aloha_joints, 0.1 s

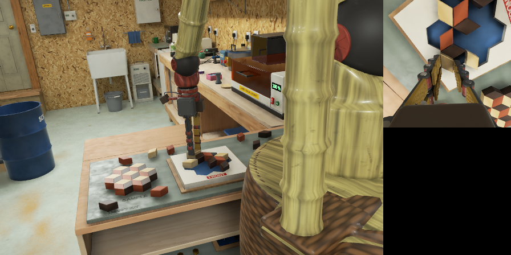R joints 5 30 35 87 0 28 132, 597 -50 67, 0 0 -100, -68 74 0, 24. Torso joints 389. Base. Camera -221 449 499, 80 -49 -35, -55 -83 -7
[0.090, 0.519, 0.611, 1.518, 0.003, 0.491, 2.306, 0.18, 0.389, 0.000, 0.000, 0.000]

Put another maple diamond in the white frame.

[0.090, 0.533, 0.614, 1.510, 0.001, 0.482, 2.306, 0.26, 0.389, 0.000, 0.000, 0.000]
